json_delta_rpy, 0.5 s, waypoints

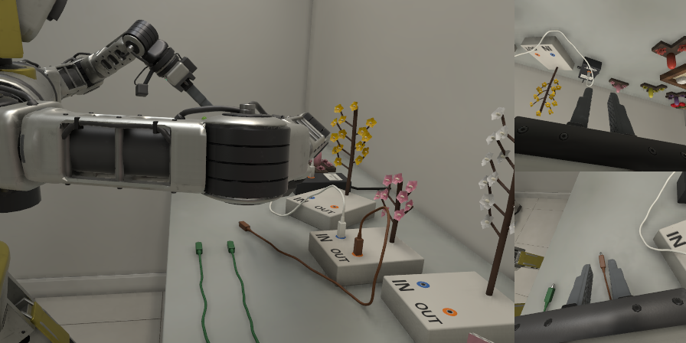R 465 -20 89, -11 69 -71, 99 17 2, 25. L 434 250 228, 71 -3 -71, 4 100 0, 25. Base. Camera 152 -779 385, 36 89 -29, 93 -37 4

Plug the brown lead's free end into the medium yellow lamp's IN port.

{"right": {"position": {"x": -6.4, "y": 33.9, "z": -53.3}, "rotation": {"roll": 0.4, "pitch": 0.8, "yaw": -0.4}}, "left": {"position": {"x": -0.2, "y": 0.1, "z": 0.1}}, "base": {"forward": -0.1, "left": 0.0, "turn_left": 0.0}}
